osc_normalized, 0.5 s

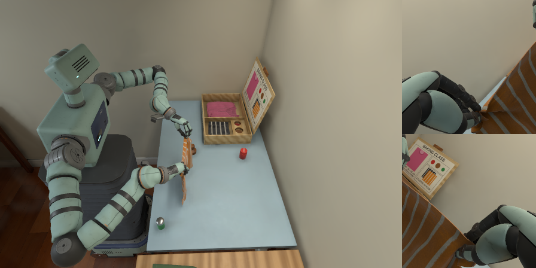R 467 -191 258, 30 38 -88, 86 30 42, 0, tips 13 35 105, 19 42 105, 4 39 106. L 471 20 259, 29 -39 -87, -85 32 -43, 0, tips 13 -36 103, 19 -47 105, 3 -46 104. Base. Camera 512 -771 1042, 3 72 -70, 100 -2 2

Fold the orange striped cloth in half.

[0.056, 0.002, -0.136, 0.000, 0.000, 0.000, 1.00, 0.000, 0.000, 0.000, 0.000, 0.000, 0.000, 0.000, 0.000, 0.000, 0.055, -0.002, -0.141, 0.000, 0.000, 0.000, 1.00, 0.000, 0.000, 0.000, 0.000, 0.000, 0.000, 0.000, 0.000, 0.000, 0.000, 0.000, 0.000]
